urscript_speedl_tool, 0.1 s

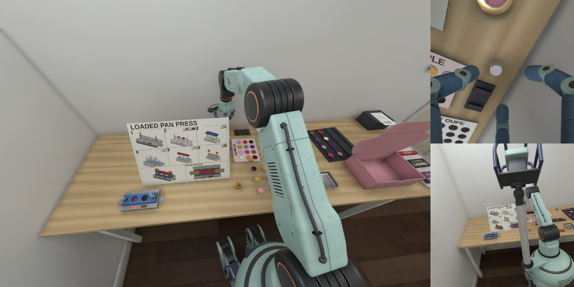R 49 544 632, -3 100 9, -1 -9 100, 64, tips 0 -40 146, 34 20 146, -35 21 146. Base. Camera 659, 0 77 64, 100 0 0

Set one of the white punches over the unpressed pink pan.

speedl(in_tool([-0.051, 0.007, 0.118, 0.19, -0.05, 0.09]), a=5)
rq_move(139)
set_thumb([0.000, 0.000, 0.000])
set_index([0.000, 0.000, 0.000])
set_middle([0.000, 0.000, 0.000])
set_base([0.000, 0.000, 0.00])
